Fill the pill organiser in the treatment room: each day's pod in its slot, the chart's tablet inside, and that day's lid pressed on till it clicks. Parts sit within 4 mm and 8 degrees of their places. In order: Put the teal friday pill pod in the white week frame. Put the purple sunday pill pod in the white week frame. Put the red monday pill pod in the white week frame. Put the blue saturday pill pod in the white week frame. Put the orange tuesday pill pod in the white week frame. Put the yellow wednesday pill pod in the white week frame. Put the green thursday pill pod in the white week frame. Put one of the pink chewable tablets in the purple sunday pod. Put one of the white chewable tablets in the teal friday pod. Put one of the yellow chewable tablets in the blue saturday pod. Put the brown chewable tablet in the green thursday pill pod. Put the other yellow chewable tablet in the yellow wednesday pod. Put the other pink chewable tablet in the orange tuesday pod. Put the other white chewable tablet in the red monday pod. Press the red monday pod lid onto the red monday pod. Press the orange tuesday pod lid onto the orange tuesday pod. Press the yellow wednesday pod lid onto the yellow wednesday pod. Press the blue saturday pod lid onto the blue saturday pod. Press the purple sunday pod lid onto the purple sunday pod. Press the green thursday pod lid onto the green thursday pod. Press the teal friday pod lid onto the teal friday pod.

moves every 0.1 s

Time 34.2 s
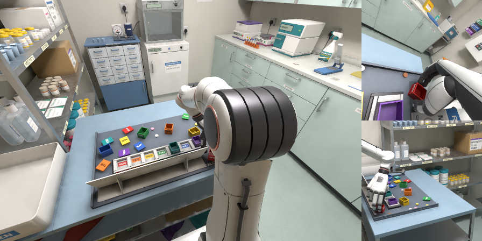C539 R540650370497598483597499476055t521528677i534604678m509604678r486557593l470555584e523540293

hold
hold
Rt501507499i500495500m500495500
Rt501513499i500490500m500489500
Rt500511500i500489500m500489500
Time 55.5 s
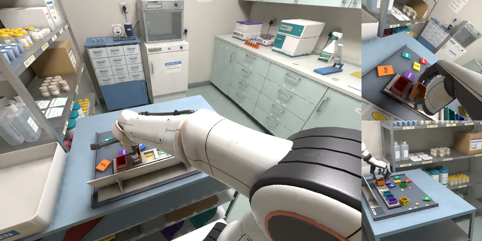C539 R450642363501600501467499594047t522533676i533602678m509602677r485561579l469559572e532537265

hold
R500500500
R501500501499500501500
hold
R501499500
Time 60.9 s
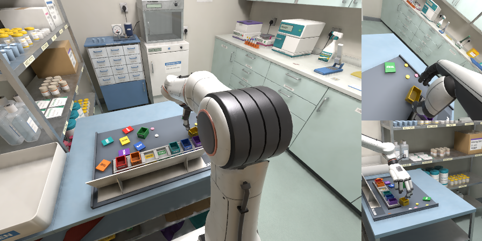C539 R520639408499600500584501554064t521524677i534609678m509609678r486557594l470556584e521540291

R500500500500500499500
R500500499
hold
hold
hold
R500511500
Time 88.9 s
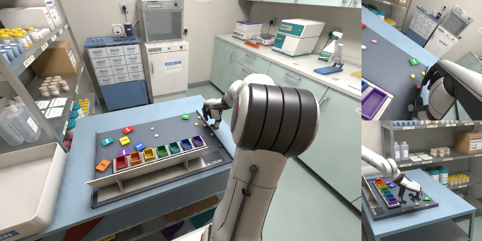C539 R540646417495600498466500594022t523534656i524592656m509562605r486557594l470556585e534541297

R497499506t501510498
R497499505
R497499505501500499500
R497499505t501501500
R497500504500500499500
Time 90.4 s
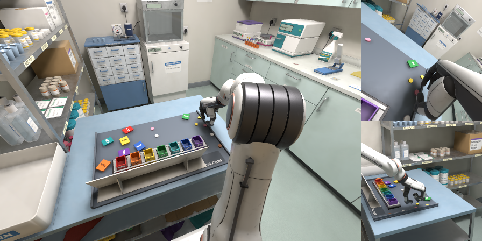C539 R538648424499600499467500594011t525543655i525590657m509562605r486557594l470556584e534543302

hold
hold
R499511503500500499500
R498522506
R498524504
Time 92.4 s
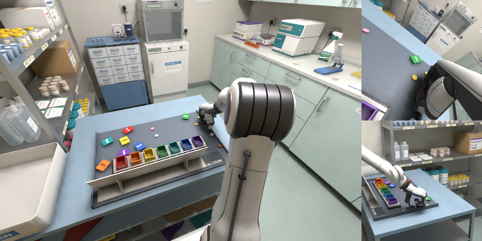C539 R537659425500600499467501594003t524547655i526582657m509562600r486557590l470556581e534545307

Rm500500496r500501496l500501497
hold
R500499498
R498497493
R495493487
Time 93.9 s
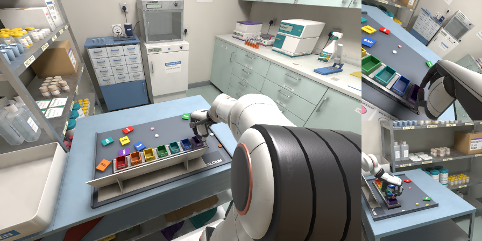C539 R523646390500600500467500594004t524547655i526582658m509563595r486559585l469558577e526537269

R498508494r500501499
Rt501503499i501497498
R500500500m500500501r500500501
Rl501499501
hold
hold
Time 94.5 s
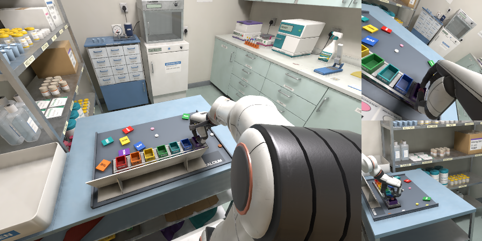C539 R522648389500600499467501594004t525547655i526582657m509563595r486559585l470557577e526537269

R500499500
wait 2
R501501500
R501503500t500503499i500498499m500500501
Rt500501500i500499500
Rt500499500i500501500m500500499
Rt500498500m500500499
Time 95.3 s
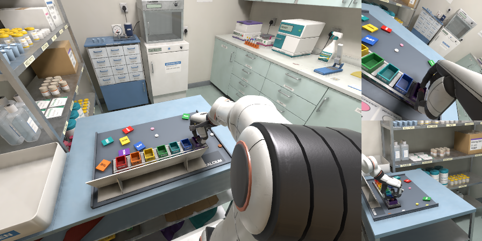C539 R522649390500600499467501594004t525547655i526582657m509563596r486559586l470557577e526537270

Rt500497500i500503500
Rt500495500i499508500m500500503r500500503l500499502
Rt500498499i499507499m500499507r500498504l500500504
Rm500499508r500498505
Rt500501500m500500506r500498504l500500502
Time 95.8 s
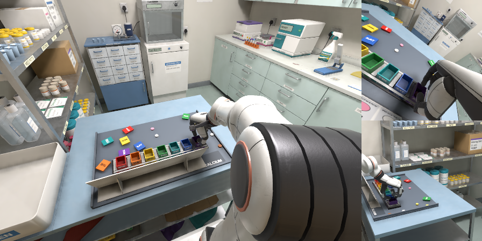C539 R522649390500600499467501594011t524543654i525590657m509562601r486557589l469557581e526537269

Rr500500503l500500502
Rm500500502r500500503l500500502
Rr500501502l501500502
hold
Rl501499501
hold
R501499501
R506495504
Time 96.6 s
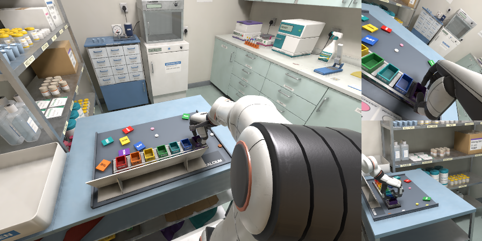C539 R522649390500600499467501594011t524544655i525590656m509562605r486557594l470556584e526537270

R513491507
R523495513
R531503519
R535508522
R535509522
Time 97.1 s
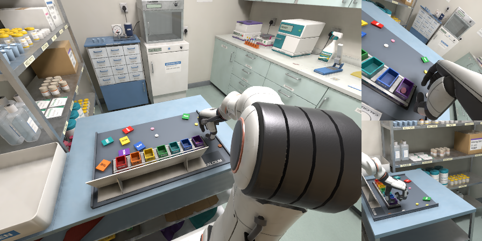C539 R535648398500600499466501594011t524544655i525590656m509562605r486557594l470556584e529537280

R529508518
R521506512
R511503506
hold
hold
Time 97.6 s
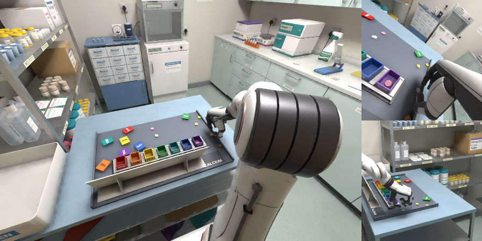C539 R545651404499600499466501594011t524544655i525590656m509562605r486557594l470556584e532539288

hold
hold
hold
hold
hold
R497507504
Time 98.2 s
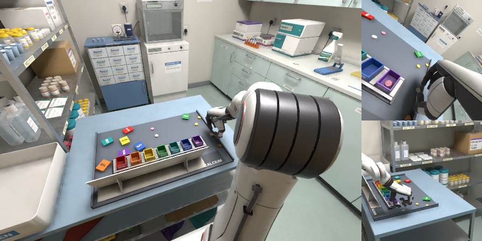C539 R545651404500600499467501594011t524544655i525590656m509562605r486557594l470556584e532539288

R496514509
R497518507
R499515502
R500508499501500500500
hold
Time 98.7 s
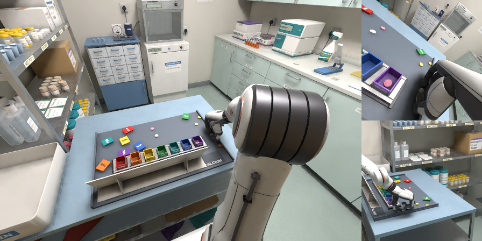C539 R544659406500600499466501594011t524544655i525590656m509562605r486557594l470556584e534540293

hold
Rt500503500i500497500
Rt500505500i500495500
hold
Rt500503500i500495500
Rt500502500i501495500
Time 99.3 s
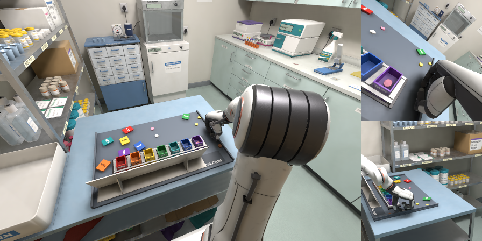C539 R544659406500600500466500594004t525548655i525585657m509562605r486557594l470556584e534540293

Rt500502500i501495500
Rt500499499i500499499
Rt500501498i500498498m500500499r500500498l500500499
Rt500502498i500498498m500500495r500500496l501500496
Rt500503499i500497499r500500496
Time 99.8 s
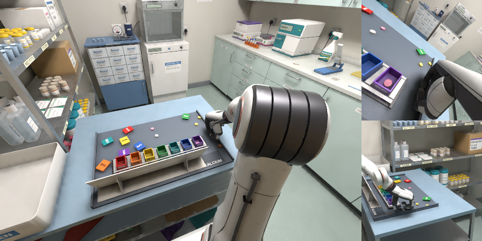C539 R544659406500600500466500594003t524548654i526583656m509562603r486557592l470556583e534540293

Rm500500495r500500496l501501496
Rm500500496r500500496l500501497
Rm500500496r500501496l500501497
R500498500m500500496r500501497l500501497
R498491499
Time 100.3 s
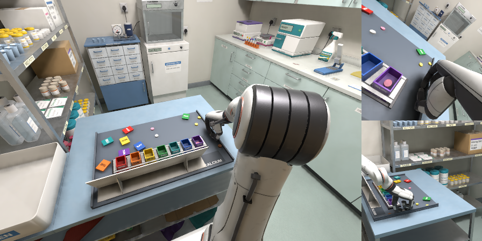C539 R544658406500600500466500594003t524548655i525583657m509562596r486558586l470557577e534540293

R495483497m500501498r499502498
R486477491
R475474485
R464478480
R458485477
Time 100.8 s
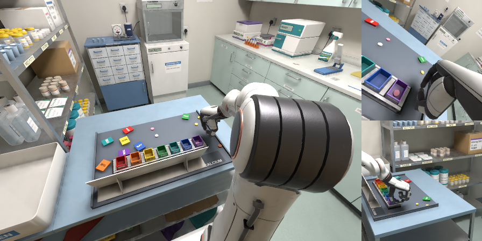C539 R533647401500600500467500594004t524548655i525583657m509563594r486559584l469558576e529537281

R455493475
R454496474
R454498474
R454499474
R455500475
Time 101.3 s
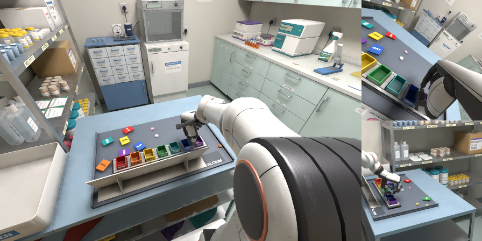C539 R508645387501600500467500594004t524548655i525583657m509563594r486559584l469558576e527537264

R459501477
R467505482
R478507488
R489506493
hold
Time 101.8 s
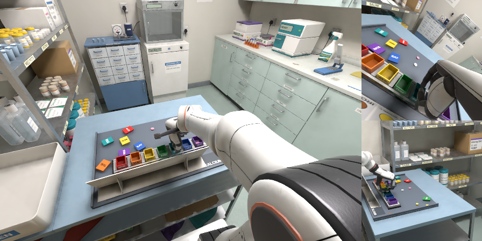C539 R493648379501600500466500594004t524548655i525583657m509563594r486559584l469558576e529537259

hold
R500499500
hold
R500500500
R501502500
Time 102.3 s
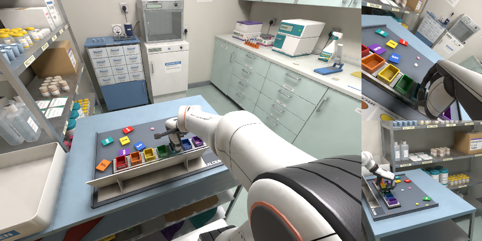C539 R493648379500600500466500594004t524548655i525583657m509563594r486559584l469558576e529537259

R501504500i501498499
Rt500501500i500499500
Rt500499500i500501500
Rt500498500
Rt500497500i500503500
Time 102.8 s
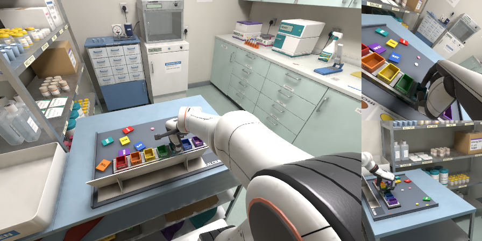C539 R493649379500600500466500594005t524547655i526584657m509563594r486559584l469558576e529537260

Rt500496500i499506500m500500503r500500503l500499502
Rm500499508r500501504l501497504
Rm500500508r500501505l501498504
Rm500500503r500500503l501498504
Rm499500503r500500503
Rm499500503l500500503
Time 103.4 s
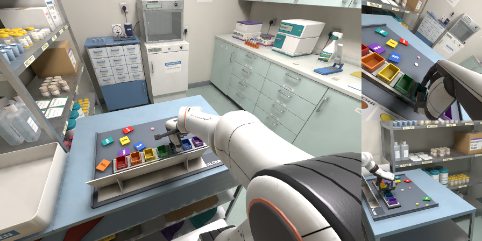C539 R493649379500600500466500594011t524543655i525590657m509562601r486559590l470555582e529537260

Rr500499502
Rm500500502
Rr500499501l501501501
Rr500499502
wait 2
R501500500r500499501
hold
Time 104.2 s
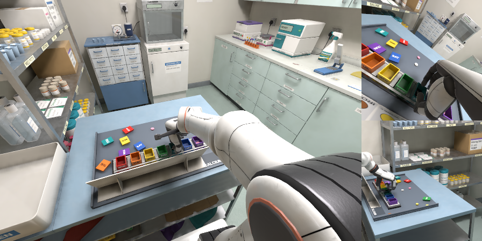C539 R493649379500600500466500594011t524543655i525590657m509561605r486558594l470556584e529537260

hold
hold
R507495508
R514492518
R521494531
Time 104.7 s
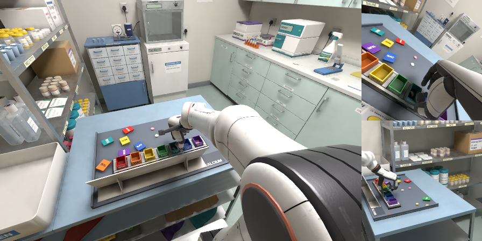C539 R497647384500600500466500594011t524543655i525590657m509561605r486557594l470556584e528537262

R527498540
R531501544
R532501545
R531501545
R531501544
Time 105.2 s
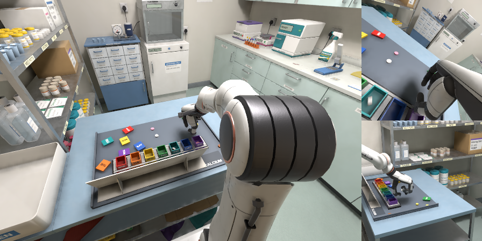C539 R513648408500600498466501594011t524543655i525590657m509561605r486557594l470556584e527538284

R530502543
R528503540
R521506531
R515509521
R507506510
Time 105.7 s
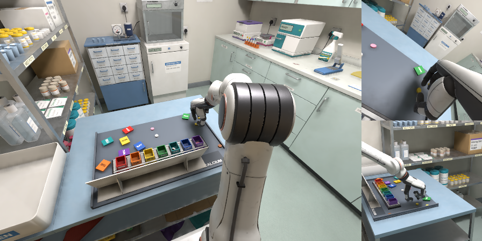C539 R526651425500600498466501594011t524543655i525590657m509561605r486557594l470556584e530543303

R502501502
hold
hold
R500499499
hold
R499503502
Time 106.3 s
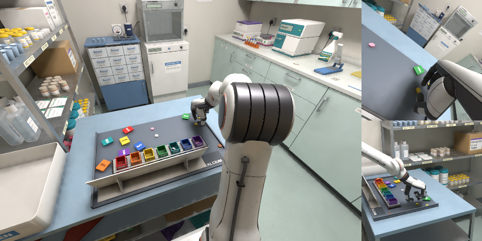C539 R526651426500600499466501594011t524543655i525590657m509561605r486557594l470556584e530543303

R497510508
R497516509
R498517504
R500512500
R500505498
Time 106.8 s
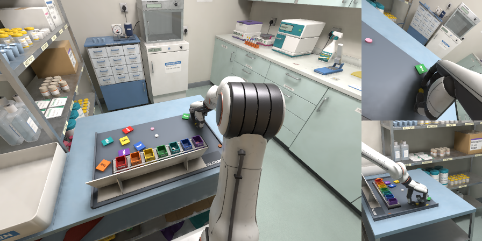C539 R525659429500600499466501594011t524543655i525590657m509561605r486557594l470556584e531546309

hold
hold
Rt500505500i501495500
hold
Ri500495500
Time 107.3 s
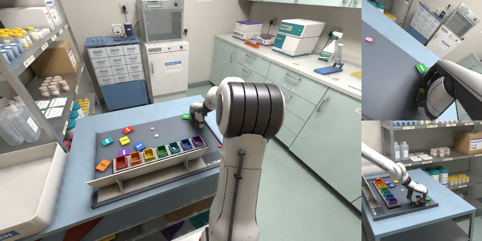C539 R525659428500600499466501594006t524547655i525587657m509561605r486557594l470556584e531546309

Rt500503500i500494500
hold
Rt500502500i501494500
Rt500500499i500498498r500500499
Rt501502498i501497497m500500496r500500496l500500497
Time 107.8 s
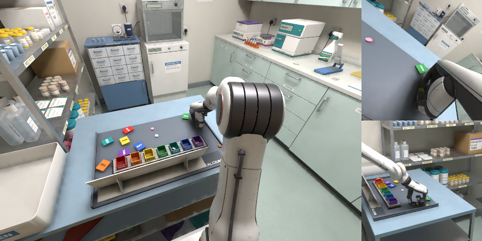C539 R525659429500600500466500594003t524548655i526582658m509561605r486557594l470556584e531546309

Rm500500495
Rt501505498i501496499r500500496l501500496
Rt500504499i500497500m500500496r500500496l501501496
Rm500501496r500501496
Rt500503499l500501498
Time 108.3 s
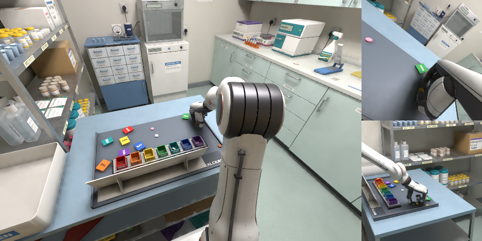C539 R525659429500600500466500594003t524548655i526582657m509562598r486557587l470557578e531546309

R500496498r499502498
R499488496
R495481487
R490477473
R486479462
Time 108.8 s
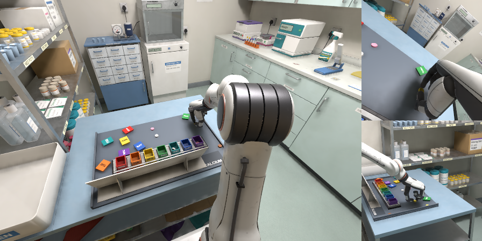C540 R522652423500600500467500594003t524548655i525582657m509563596r486559586l470557578e529542300

R484483455
R483488451
R482490449
R482493451t500504498
R483496453i501496498m500500499r500500499l500500499
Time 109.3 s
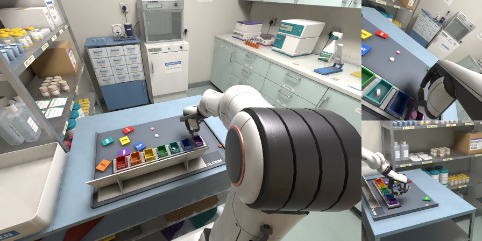C539 R513645398500600501467499594003t524548655i525582658m509563596r486559586l470557578e527537274

R485501460r500501498
R490508472m500500498
R494510484l501500499
hold
R500501499
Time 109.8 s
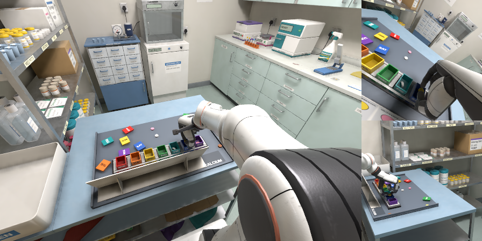C539 R508648384500600500467500594003t524548655i526582657m509563594r486559584l469557576e527537262

Rt500503499i500497499m500500501r500500501l501500501
Rm500500502
R500500500
R501502500i501497498
R501503499t500502499i500498499
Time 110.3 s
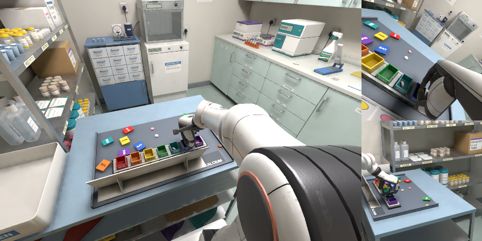C539 R508648384500600500466500594003t524548655i526582658m509562596r486559585l470557577e527537263

Rt501500500i499500500m500500499
Rt500499500i500501500
Rt500498500i500502500
Rt500496500i500504500m500500501r500500501l500500501
Rt500495500i499507500m500500503r500498504l500499502
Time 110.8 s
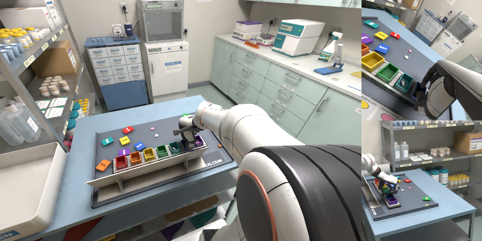C539 R508649384500600500466500594006t524546655i525584658m509562595r486559585l470557577e527537263

Rt500498500i499506499m500502505r500497505l500500504
Ri499503499m500499508r500498505
Rm500500503r500500503l500500502
Rm500500503r500500503l500500502
Rm500500503r500500503
